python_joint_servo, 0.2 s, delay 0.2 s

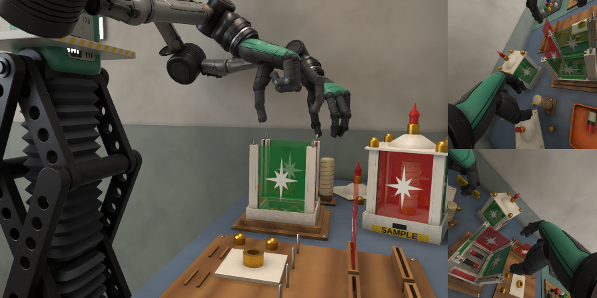R joints 40 16 -75 104 -5 -93 71, 429 33 1015, 18 -14 -97, 98 0 18, 77, tips 15 2 125, 23 91 125, 7 96 125, -10 40 66, -21 39 60. L joints 10 35 -11 92 60 -60 -43, 490 252 964, 11 -2 -99, -68 73 -9, 46, tips 15 -16 125, 24 -77 125, 6 -77 125, -10 -40 67, -21 -39 60. Torso joints 451. Base. Camera 523 -604 1028, -31 94 -13, 95 31 0
right.servo_j([0.707, 0.272, -1.311, 1.812, -0.082, -1.625, 1.235])
right.gripper.move(0.077)
right.move_thumb(0.015, 0.002, 0.125)
right.move_index(0.023, 0.091, 0.125)
right.move_middle(0.007, 0.096, 0.125)
right.move_ring(-0.010, 0.040, 0.066)
right.move_little(-0.021, 0.039, 0.060)
left.servo_j([0.178, 0.606, -0.191, 1.608, 1.054, -1.051, -0.759])
left.gripper.move(0.046)
left.move_thumb(0.015, -0.016, 0.125)
left.move_index(0.024, -0.077, 0.125)
left.move_middle(0.006, -0.077, 0.125)
left.move_ring(-0.010, -0.040, 0.067)
left.move_little(-0.021, -0.039, 0.060)
torso.move(0.451)
base.move(0.000, 0.000, 0.000)

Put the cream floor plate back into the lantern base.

right.servo_j([0.627, 0.626, -1.285, 2.025, -0.057, -1.467, 1.263])
right.gripper.move(0.042)
right.move_thumb(0.015, 0.019, 0.124)
right.move_index(0.023, 0.076, 0.125)
right.move_middle(0.007, 0.077, 0.125)
right.move_little(-0.022, 0.039, 0.059)
left.servo_j([0.119, 0.569, -0.190, 1.616, 1.008, -0.940, -0.762])
left.move_index(0.024, -0.078, 0.125)
